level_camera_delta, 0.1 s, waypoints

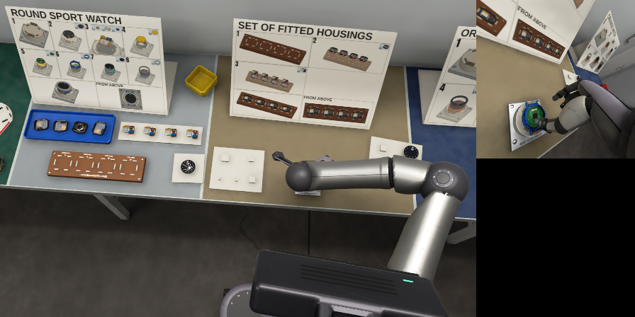R 202 1101 387, -2 100 3, 82 0 57, 27, tips 13 12 104, 13 66 106, 5 37 62, -8 34 55. Base. Camera 1165, -1 93 36, 100 1 0

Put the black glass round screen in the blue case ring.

R505499501497491499501t500500500i500501500m500500500r500500500 B500500500
